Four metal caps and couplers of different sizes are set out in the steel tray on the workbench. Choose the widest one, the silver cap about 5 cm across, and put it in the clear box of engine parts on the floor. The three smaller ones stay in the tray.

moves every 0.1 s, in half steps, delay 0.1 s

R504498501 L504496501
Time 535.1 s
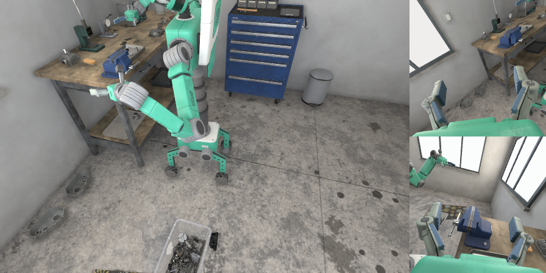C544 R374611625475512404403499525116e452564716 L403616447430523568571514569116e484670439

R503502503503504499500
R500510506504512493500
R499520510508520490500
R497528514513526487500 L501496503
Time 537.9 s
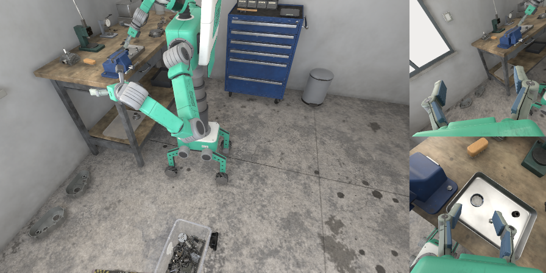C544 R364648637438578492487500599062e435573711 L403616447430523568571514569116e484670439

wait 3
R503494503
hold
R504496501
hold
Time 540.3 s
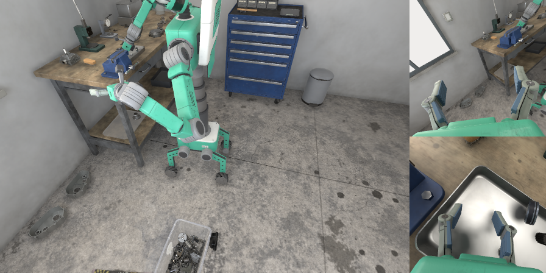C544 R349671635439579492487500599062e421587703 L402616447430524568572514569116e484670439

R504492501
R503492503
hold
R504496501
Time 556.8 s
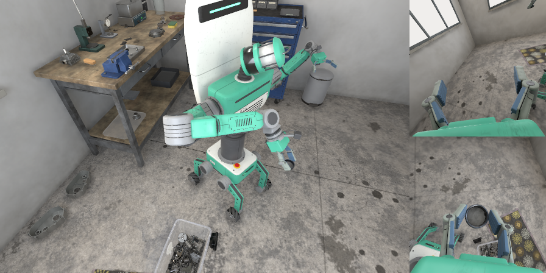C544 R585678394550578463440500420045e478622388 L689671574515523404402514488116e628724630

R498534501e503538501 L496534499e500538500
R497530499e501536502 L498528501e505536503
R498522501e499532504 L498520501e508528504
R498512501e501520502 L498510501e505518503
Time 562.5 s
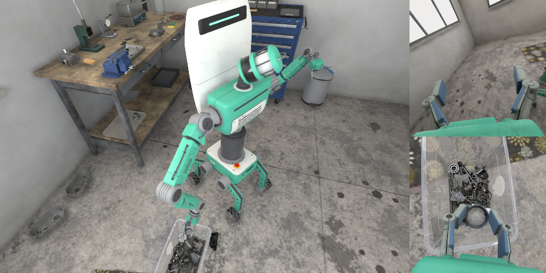C544 R469850397471585455416500555045e455729396 L689681574514523404402514489116e629734630

hold
hold
R504498499
hold
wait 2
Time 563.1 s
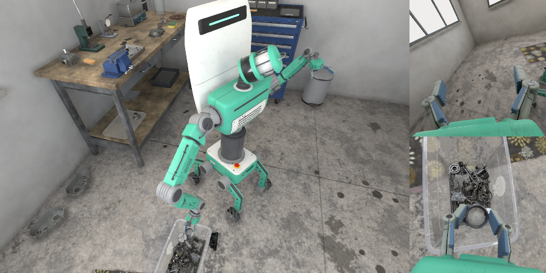C544 R469850397471585455416500555045e455729396 L689681574515523404402514488116e629735630

R494516487500496500500e496508508
R489534472500492500500e495518516
R484550459500488500500e494528525
R480560452498484501500e506536525
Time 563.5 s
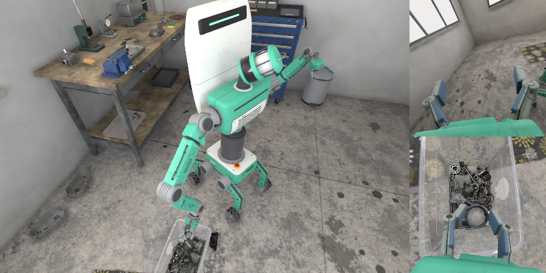C544 R468855393472584454414500551045e455731397 L689681574514523404402514489116e629735630

R479568450498482501500e514546529
R482570453498484501500e517554539
R485574461497486499500e521562550 L498496501
R487576468497490499500e532568559
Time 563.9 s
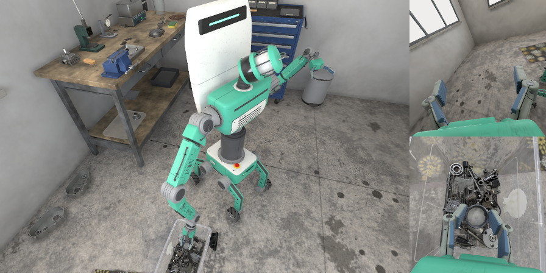C544 R463870382477583450409500541045e457741404 L689681574514523404402514489116e629735630

R491568480e537566559
R496554487e541556554
R497538492e537542542
R499522498e527528531
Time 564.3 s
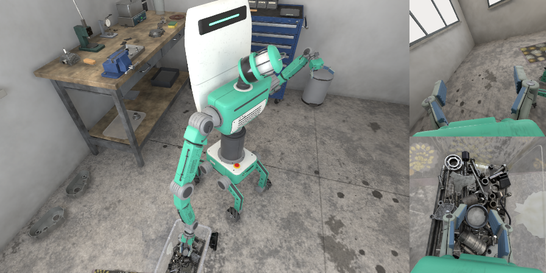C544 R462885378479583449407500538045e465755417 L689681574514523404402514489116e629735630

R500510500
hold
hold
hold
hold
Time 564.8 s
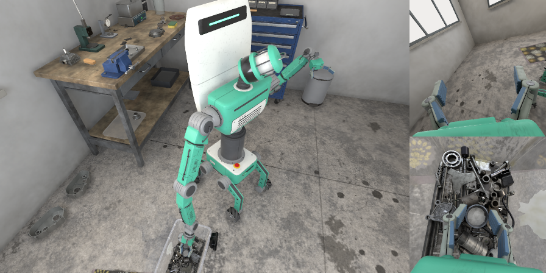C544 R461887378479583448407500538045e469759421 L689681574514523404402514489116e629734630

R501500497
R501502497499498503500
R500504500
R500506500500500500500
R500506500
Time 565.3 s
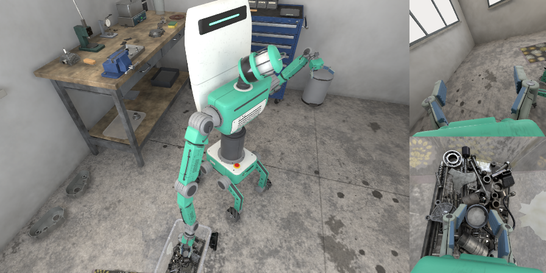C544 R462888378479583448407499537045e471760422 L689681574514523404402514488116e629735630

R501506502
R498504501
R500506500
R500498500
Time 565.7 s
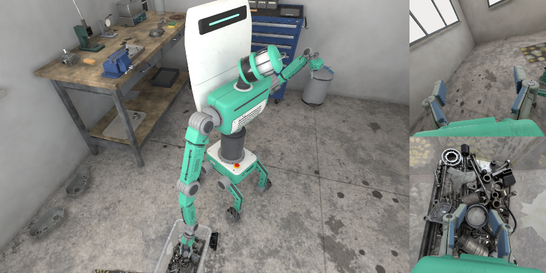C544 R461889378479583448407500537045e473762425 L689681574515523404402514488116e629734630

hold
hold
R503500501
hold
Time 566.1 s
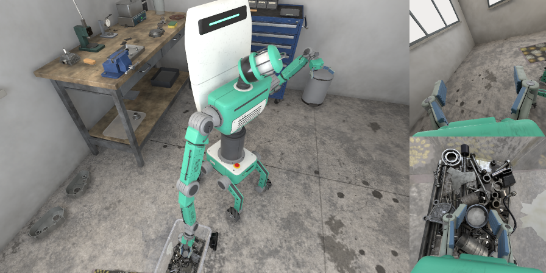C544 R461889378479583448407500537045e473761424 L689681574514523404402514488116e629735630

hold
hold
hold
hold
